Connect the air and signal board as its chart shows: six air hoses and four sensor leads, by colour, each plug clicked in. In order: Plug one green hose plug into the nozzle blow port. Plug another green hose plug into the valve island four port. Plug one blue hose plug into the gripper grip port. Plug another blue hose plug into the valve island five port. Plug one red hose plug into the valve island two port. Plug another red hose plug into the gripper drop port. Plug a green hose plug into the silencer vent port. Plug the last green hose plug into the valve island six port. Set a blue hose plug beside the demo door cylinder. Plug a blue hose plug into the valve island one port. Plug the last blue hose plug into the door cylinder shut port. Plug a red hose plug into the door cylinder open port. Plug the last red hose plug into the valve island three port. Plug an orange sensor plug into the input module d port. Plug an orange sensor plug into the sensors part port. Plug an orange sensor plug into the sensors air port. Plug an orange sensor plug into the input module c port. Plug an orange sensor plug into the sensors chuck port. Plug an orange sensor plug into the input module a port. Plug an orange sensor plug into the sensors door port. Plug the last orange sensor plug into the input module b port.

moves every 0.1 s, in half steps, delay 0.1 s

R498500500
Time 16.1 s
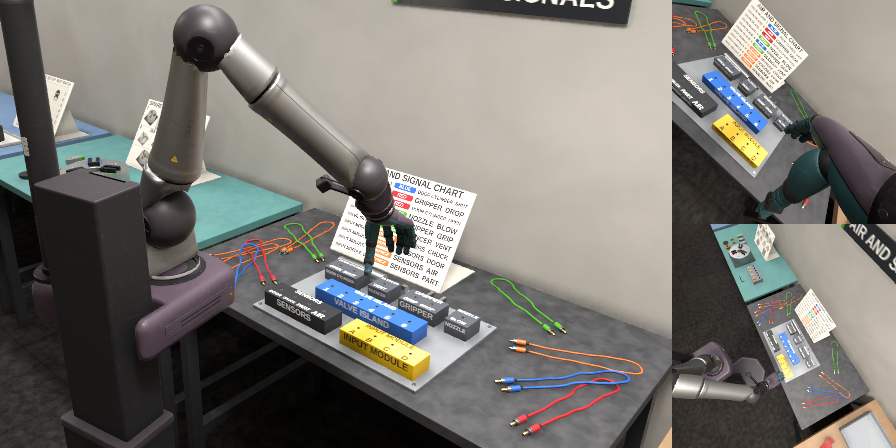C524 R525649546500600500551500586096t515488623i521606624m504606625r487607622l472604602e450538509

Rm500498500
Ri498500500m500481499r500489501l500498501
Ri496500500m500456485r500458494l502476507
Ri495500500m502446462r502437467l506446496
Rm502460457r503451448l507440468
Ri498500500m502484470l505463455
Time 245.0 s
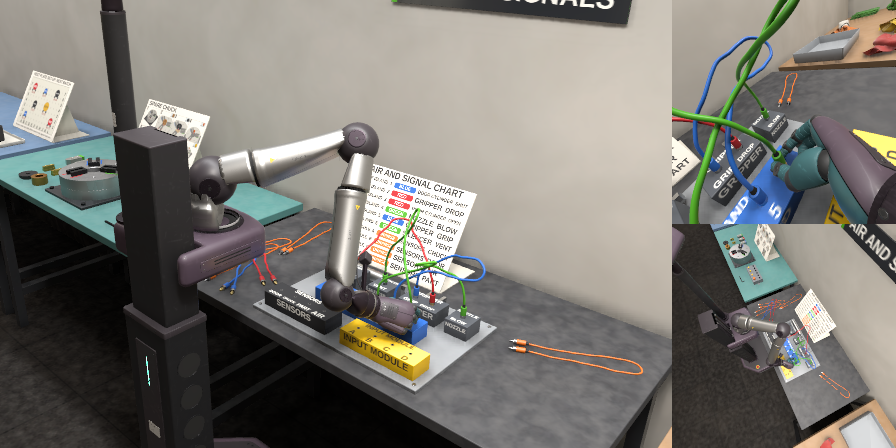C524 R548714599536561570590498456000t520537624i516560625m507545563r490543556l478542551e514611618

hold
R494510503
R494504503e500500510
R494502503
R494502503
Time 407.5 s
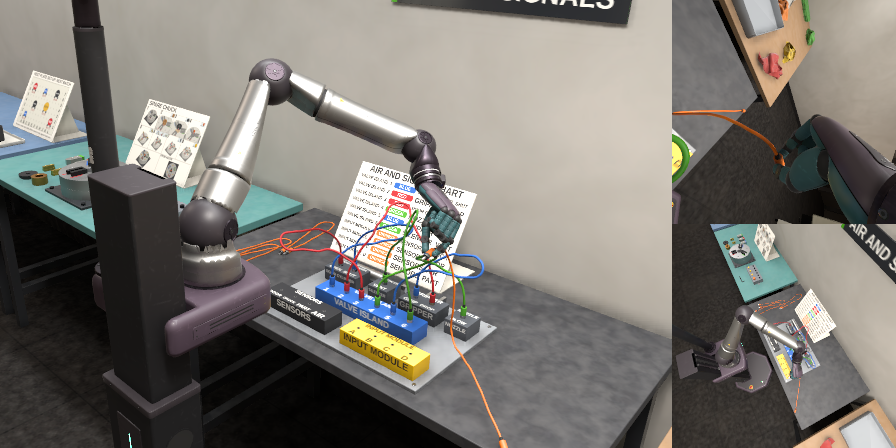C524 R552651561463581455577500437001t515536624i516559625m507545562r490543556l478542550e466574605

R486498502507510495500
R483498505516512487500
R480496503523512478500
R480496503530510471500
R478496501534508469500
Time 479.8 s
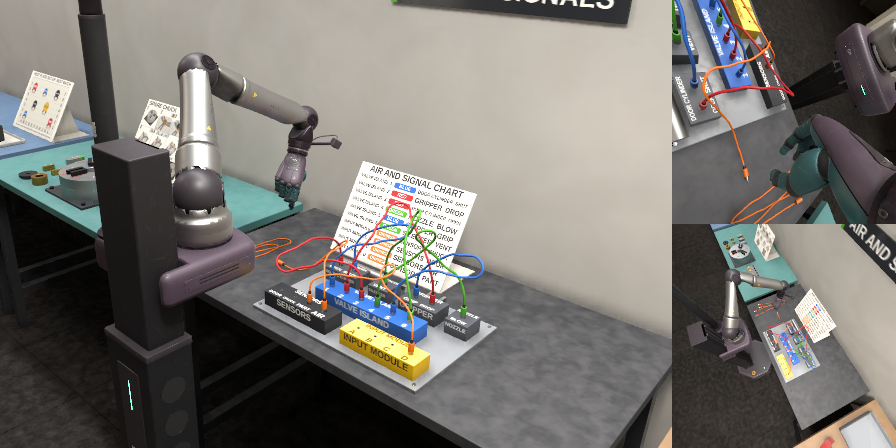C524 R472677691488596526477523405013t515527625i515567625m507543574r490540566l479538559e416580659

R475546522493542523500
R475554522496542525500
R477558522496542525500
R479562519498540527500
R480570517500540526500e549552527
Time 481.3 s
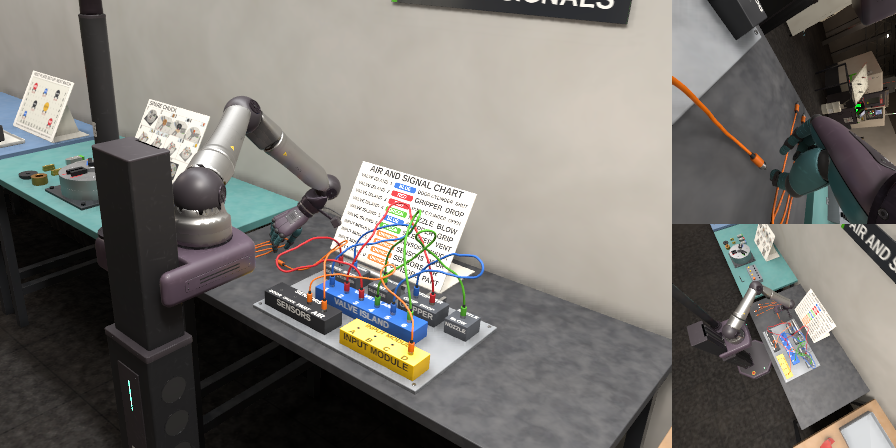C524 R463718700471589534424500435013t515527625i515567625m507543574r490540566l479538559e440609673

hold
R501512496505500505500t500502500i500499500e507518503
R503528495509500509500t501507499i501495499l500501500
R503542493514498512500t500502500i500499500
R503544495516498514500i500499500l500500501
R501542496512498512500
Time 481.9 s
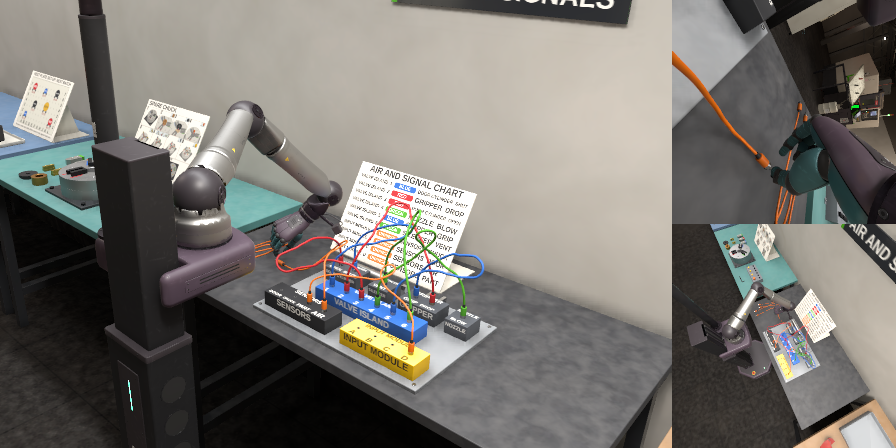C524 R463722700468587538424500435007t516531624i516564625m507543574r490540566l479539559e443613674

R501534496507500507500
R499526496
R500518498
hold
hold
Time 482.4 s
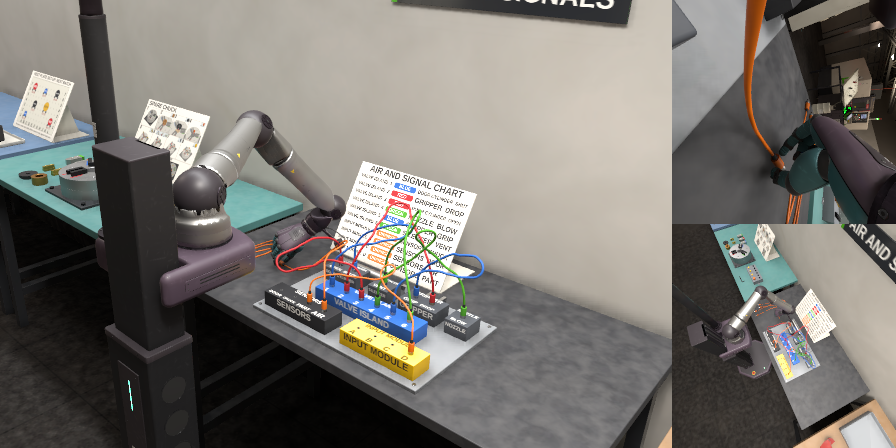C524 R463729699463583542424499435009t515530625i515564625m507543574r490540566l479539560e447619674

hold
Rt501505500i500496500
hold
Rt501506500i501495500
Rt501506500i501495500
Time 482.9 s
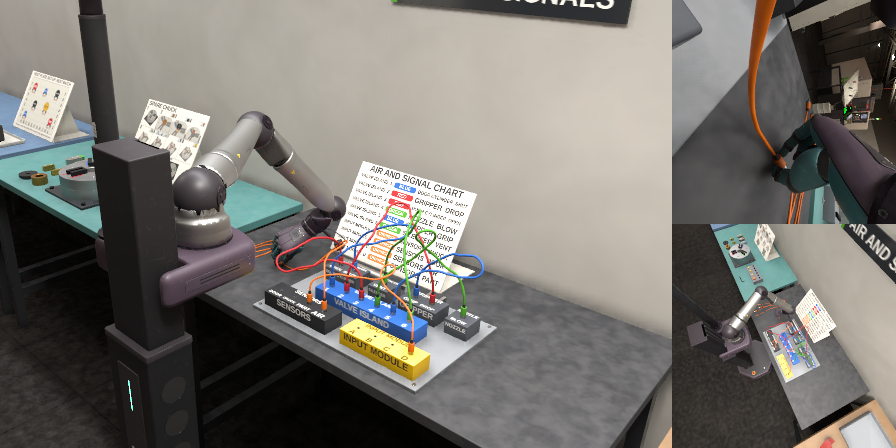C524 R463729700463583542424500435004t514533625i515562626m507543574r490540566l479539560e448619674

Rt501506500i501494500
Rt501504499i501496499
Rt501510496i501490496m500500498r500501498l500501498
Rt502516493i503484493m500500497r500500497l501500497
Rt502517493i503482493m500500497l501500497
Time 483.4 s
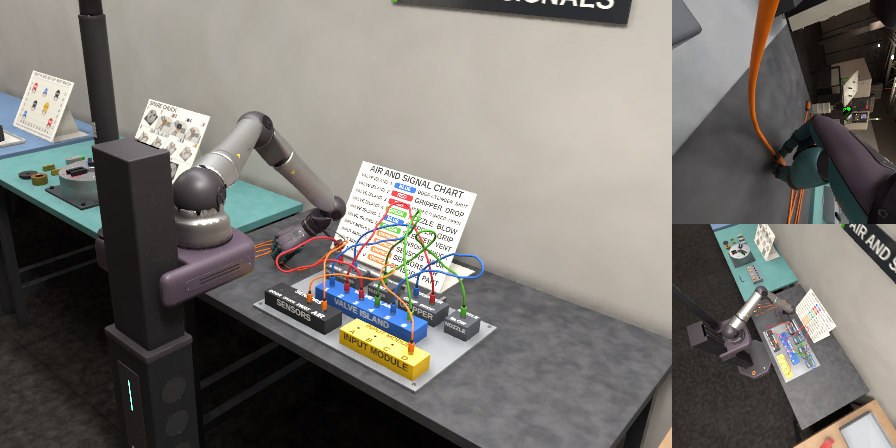C524 R463729700463583542424499435000t515537624i515561626m507544573r490540565l479539559e448619674

Rm500500497r500500497l501500497
Ri503483494m500500497r500500497
Rm500500497r500500497l500500498
Rm500500497r500500497l500500498
hold
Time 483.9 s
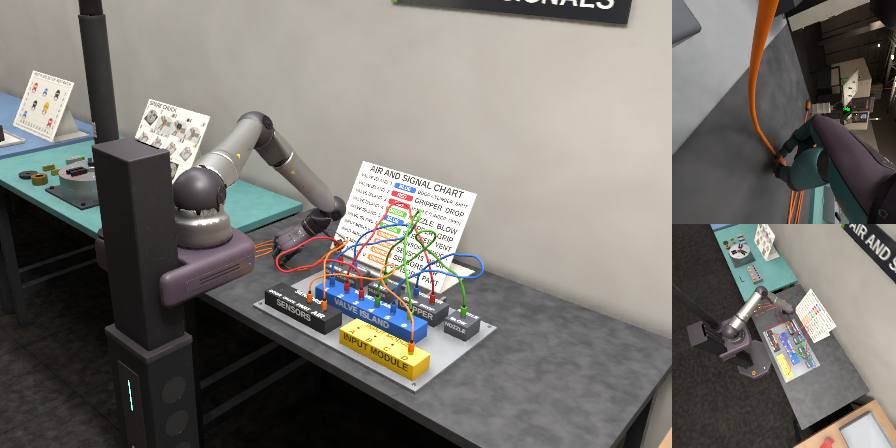C524 R463729700463583542424499435000t515537624i516560625m507544568r491540560l479539555e448619674

Rm500500497r499501498l500501498
R502492498500494500500
R502486498500488500500m500500497r500501498l500501498
R502480498500480500500t502513496i503485495m500501498
R502480500502472500500t501508498i501490497m500501498r500501499l500501499
R502484500505464503500t501506498i501492497r499502499
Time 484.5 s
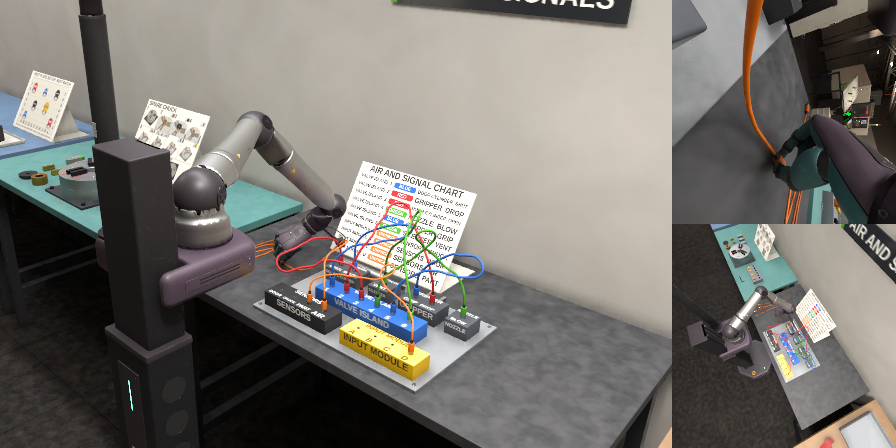C524 R463728699460583540428499431000t515537624i516560625m507544564r490541557l479541552e447619674

R504488499507462507500t501508498i500492498
R506494499510462513500i501493498
R506496499511464519500m500500501e520538499
R506500499512464523500
R504502499512466523500
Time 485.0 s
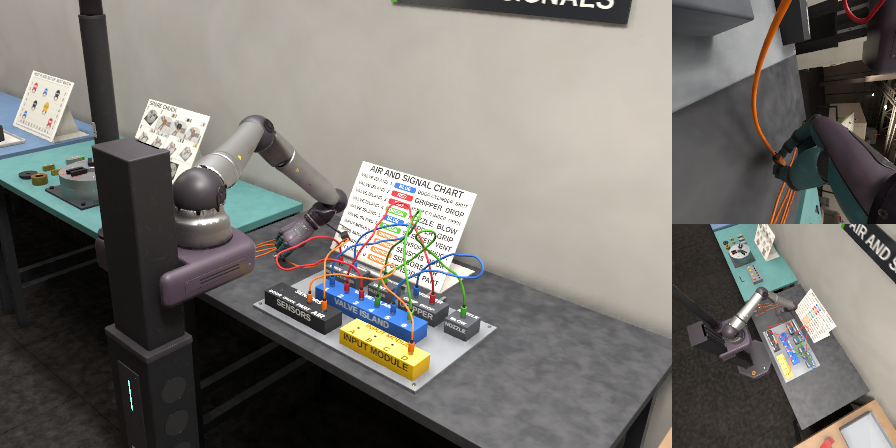C524 R463725700446578532449500414001t515536625i516560626m507545563r490543556l478541551e449623674

R504506499512472523500
R504510497510478525500
R504512497510488523500
R504512497507494521500
R502512498507498517500e542530483
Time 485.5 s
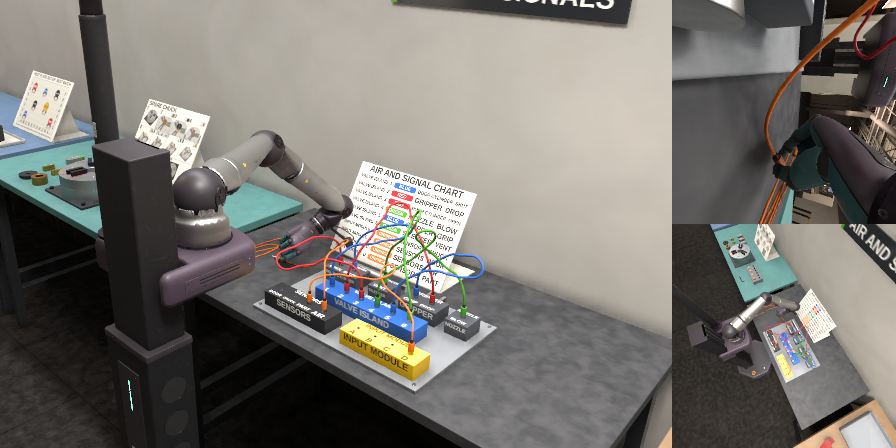C524 R463726700428565525466500406001t515536625i516560626m507545564r490543556l478541551e456633672

R502512498504500514500e536524482
R500510498e524516488
hold
R499502496
hold
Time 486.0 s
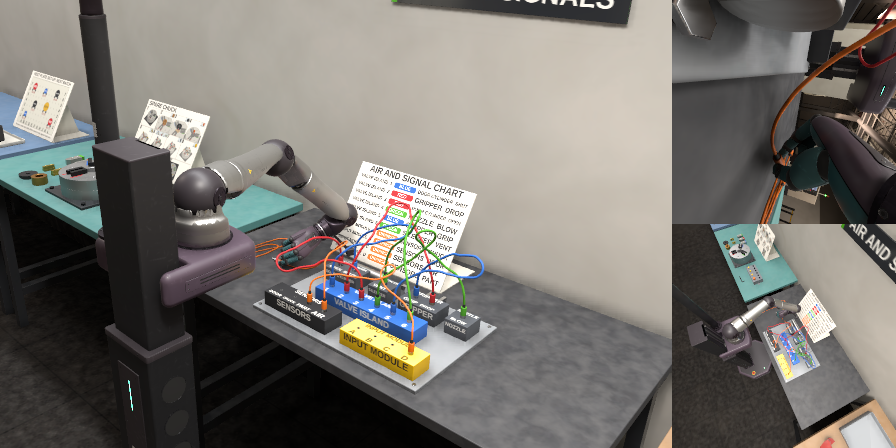C524 R463729700423557527467499406001t515536625i516560626m507545564r490543556l478541551e461637670

hold
hold
R500502498t501507498r500500501
R500506498t501505498i501494498m500500501l501500501
R500508498m500499502r500500502l501500502
R502508498t501504499i501495499m500499503r500499502l501499502
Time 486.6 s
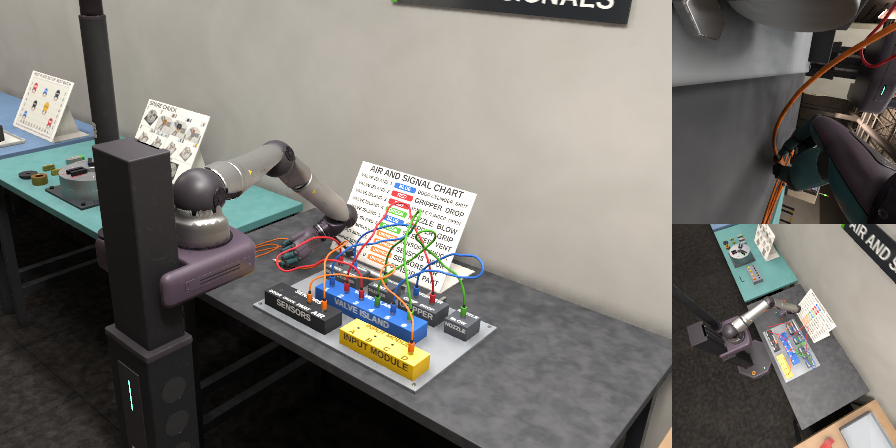C524 R463729700423557527467499406002t515536624i516560625m507545564r490542557l478541552e462638670

R502506498r500499502l500499502
Rm499500502r500499502
hold
R499500496
Rt502505498i501494498
Rt502506498
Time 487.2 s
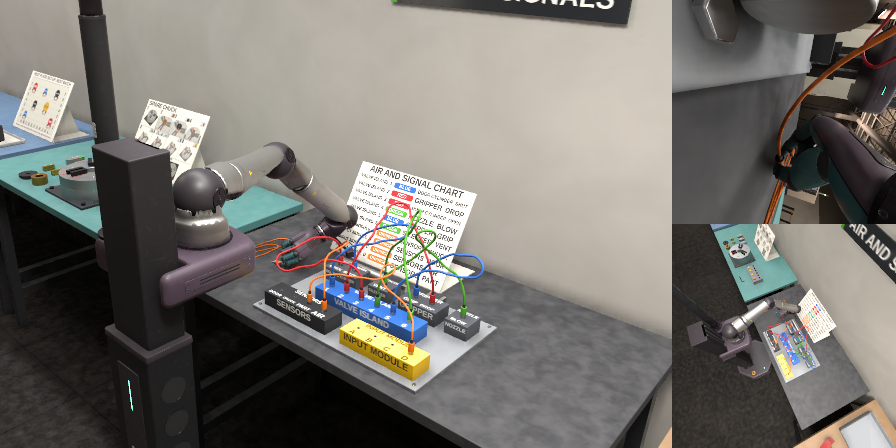C524 R463730700422557527467499406001t514536624i516561626m506544567r490541560l478540554e462639670

R500500498i501493498m500500499r500501499
Rl501500499
hold
hold
R500480498t503512497i502488496
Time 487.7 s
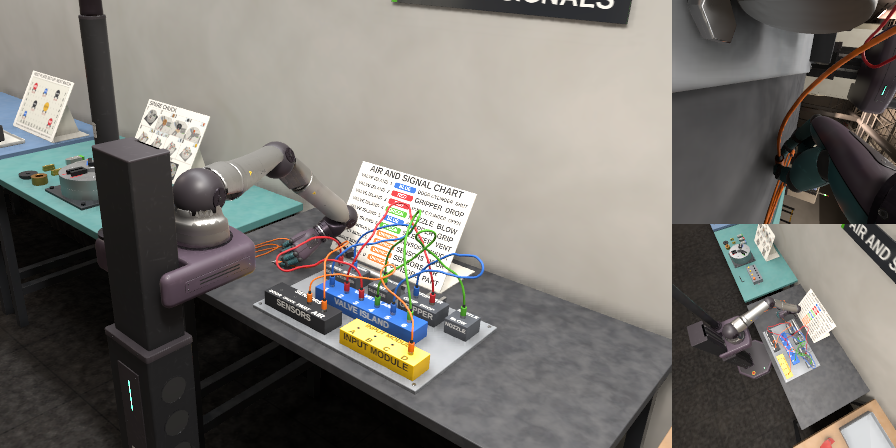C524 R463730700422557527467499406001t514536624i516560625m506544566r490542559l479540553e462639670

R501456496t504519494i503481493
R503418493t503519493m500501498r500500498l500501499
R508392485502496500500t502512496i502488496l500501498e505396493
R516378471502490500500t501510497i501490497m500501497r500501498e515382481
R527374453500484500500t501512496i502488496r500501498e514386476
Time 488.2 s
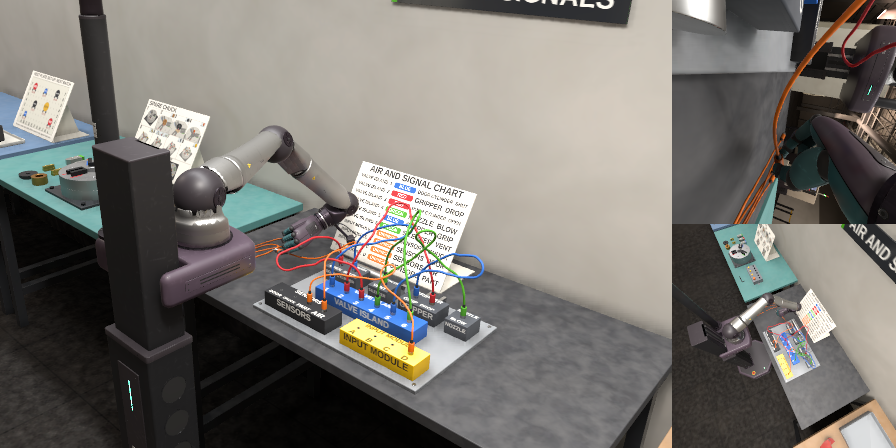C524 R464716699423557526468500405001t515537624i516560625m506545565r490542557l478541552e461628670

R537380438498476500500t502515495i503485495
R543388427498470502500t502517494i503483494
R548396418500466502500t502519493i503481492
R553402413500464502500t503521491i503479491
R555404409500462500500t503522491i504478491e505424465
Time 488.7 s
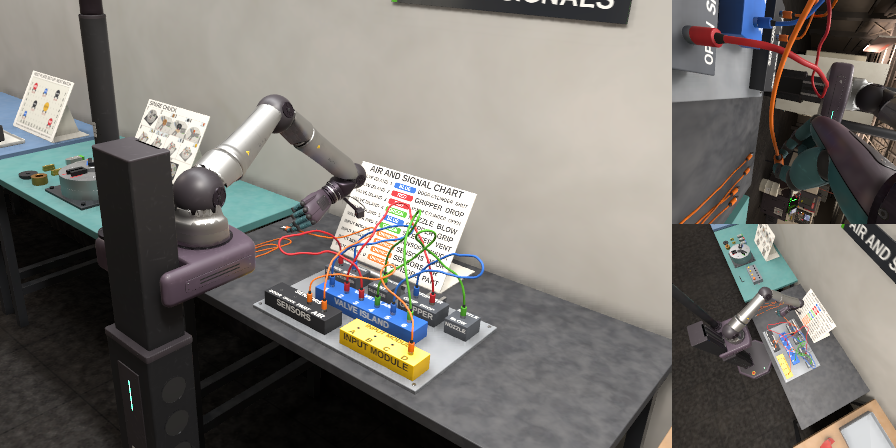C524 R472693684419557512486500401001t515537624i516559625m506545563r490543556l478541551e462606665

R555406409498460500500e515424455
R555406407498460500500e516422449
R555408407498460500500e507428452
R556414404500458500500e494434458
R560424400500456500500t507521492i498479490e483442468
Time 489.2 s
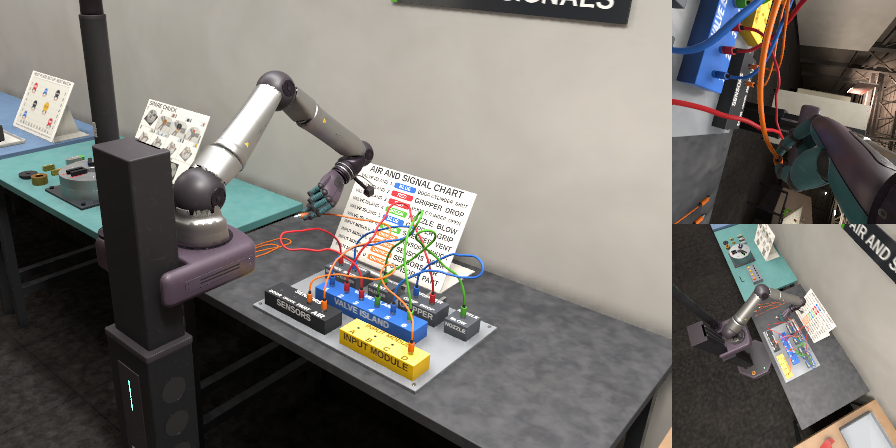C524 R484673665419557489513500401000t512538624i522558626m506545563r490543556l478541551e463589656

R563442393498454500500t509521492
R566460389498452500500
R567480385498452500500t511521492i496478490
R567490383500450500500
R567496383500450500500t512521491i498478490
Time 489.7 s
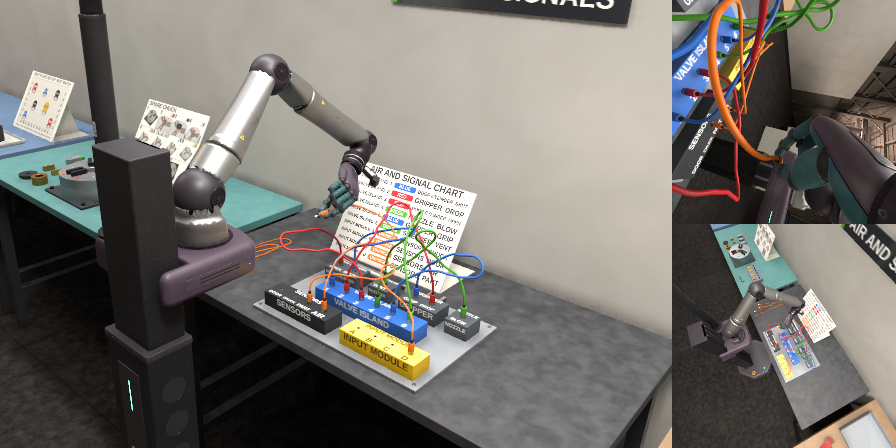C524 R497663641426557464544500410000t512538624i518559625m506545563r490543556l478541551e461578649

R567498383500450500500i504480492
R567500383498450498500t503523490
R567500381500450498500t498522491i503480491
R565500383500448498500
R565500381500448500500t496521491
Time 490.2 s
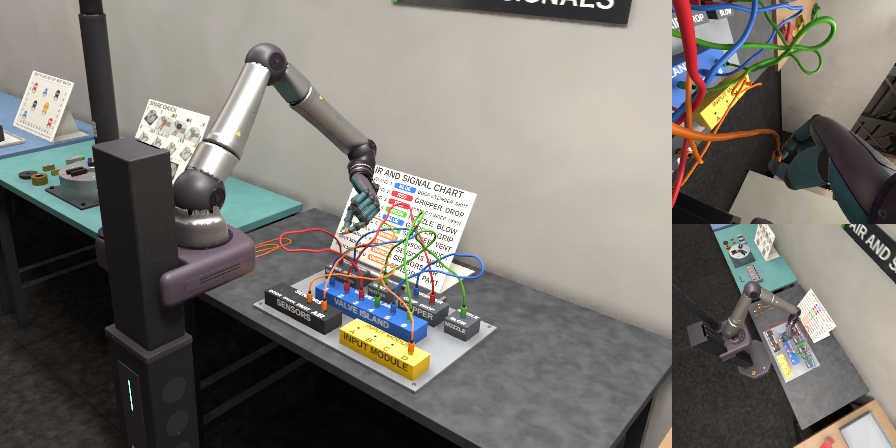C524 R512663616443557441573500431000t523538624i516559625m506545563r490543556l478541551e459571642

R565500381500450498500e498468458
R564500379504452497500
R566498377509456495500t496521491i504479491
R564498377517462491500
R561496383526474488500
